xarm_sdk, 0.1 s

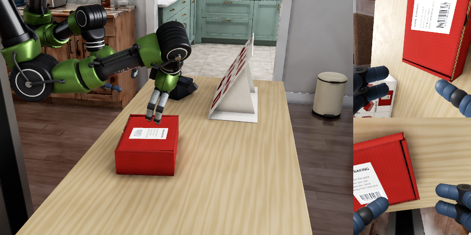R 473 -141 186, -27 -4 -96, -12 -99 7, 54, tips 0 -36 134, 12 35 135, -12 35 135. L 358 76 208, 70 -6 -72, -72 -2 -70, 54, tips 0 36 134, 12 -35 135, -12 -35 135. Base. Camera 573 -1066 600, -4 91 -41, 100 5 0
right.set_servo_cartesian([472.7, -141.1, 186.4, 175.5, 15.2, -8.2])
right.set_gripper_position(367)
right.move_thumb(0.0, -36.4, 133.7)
right.move_index(11.5, 35.4, 134.7)
right.move_middle(-11.5, 34.8, 134.8)
left.set_servo_cartesian([358.2, 75.7, 208.2, -135.7, -3.0, -91.7])
left.set_gripper_position(364)
left.move_thumb(0.0, 36.1, 133.8)
left.move_index(11.5, -35.2, 135.1)
left.move_middle(-11.5, -34.9, 135.1)
base.move(0.0, 0.0, 0.0)

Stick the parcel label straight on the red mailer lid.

finish()
